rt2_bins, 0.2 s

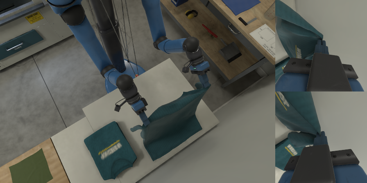R 699 -182 496, 86 -1 -51, 51 0 86, 3. L 702 190 497, 86 -2 -51, 51 0 86, 2. Base. Camera 742 -258 1243, -25 16 -95, 53 85 0

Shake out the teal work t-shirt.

0 106 128 111 128 137 129 255 106 128 111 130 136 128 255 128 128 128
